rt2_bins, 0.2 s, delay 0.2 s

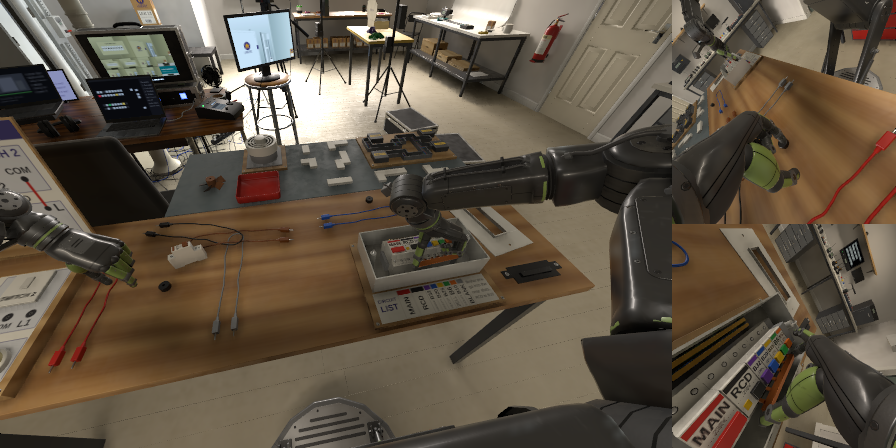R 405 -311 78, -29 -5 -96, 22 -98 -1, 96, tips 18 -10 124, 26 138 103, 3 107 126, -10 40 66, -21 39 60. L 456 430 76, 0 1 -100, 25 97 1, 28, tips 15 -17 124, 15 -77 125, 6 -44 74, -10 -40 66, -21 -39 60. Camera 101 -12 562, 68 -11 -73, -16 -99 0

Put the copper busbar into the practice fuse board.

0 128 128 128 129 128 121 0 128 128 128 128 128 128 128 128 128 128 128 128 128 128 128 128 128 128 128 128 128 179 128 128 128 128 128 128 128 128 128 128 128 128 128 128 128
